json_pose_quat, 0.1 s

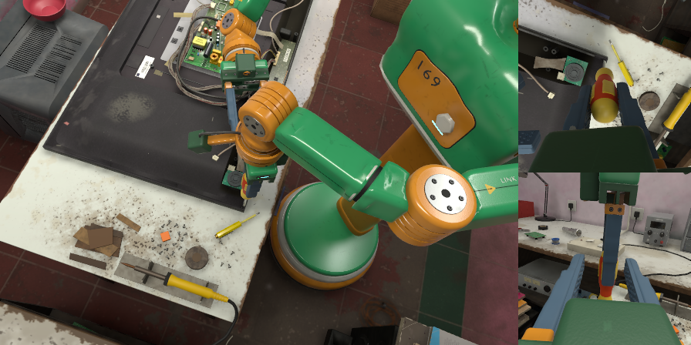R 358 -111 199, 34 94 1, 94 -34 -2, 42. L 389 -49 159, 0 -1 -100, 31 95 -1, 25. Camera 546 141 771, -27 -30 -92, -88 45 11
{"right": {"position": [0.358, -0.111, 0.199], "rotation": [0.412, -0.581, -0.398, -0.578], "gripper": 0.042}, "left": {"position": [0.389, -0.049, 0.159], "rotation": [0.000, -0.159, -0.987, 0.004], "gripper": 0.025}}

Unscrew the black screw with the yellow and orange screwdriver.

{"left": {"position": [0.388, -0.049, 0.160], "rotation": [-0.002, -0.405, -0.914, 0.004], "gripper": 0.000}}
